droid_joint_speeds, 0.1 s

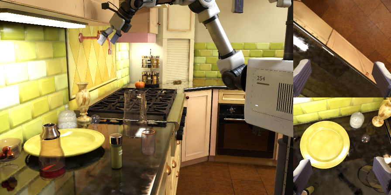R joints 161 13 79 134 59 58, 621 -462 451, 38 -49 -78, -76 -65 4, 96. L joints 154 0 49 0 -104 0, 564 247 515, 0 0 -100, 0 100 0, 96. Torso joints 708. Camera 1026 627 451, -47 -86 -20, -88 48 0

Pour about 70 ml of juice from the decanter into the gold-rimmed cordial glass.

[-0.04, -0.06, 0.13, -0.07, -0.27, -0.48, 0.00, 0.00, 0.00, 0.00, 0.00, 0.00, 0.00, 0.00, 0.000]
